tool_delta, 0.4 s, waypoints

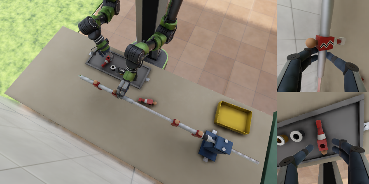R -212 836 560, 2 100 0, -79 1 61, 48, tips 0 -33 145, 12 32 147, -12 32 147. L -95 758 264, -40 47 -79, 21 88 42, 17, tips 0 16 144, 12 -19 146, -12 -18 146. Base. Camera 889, -1 94 35, 100 1 0

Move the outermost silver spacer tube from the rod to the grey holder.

R554522453532462532504t500498500i500502500m500502500 L495500500500500500486t500487495i500511496m500512496 B500500500
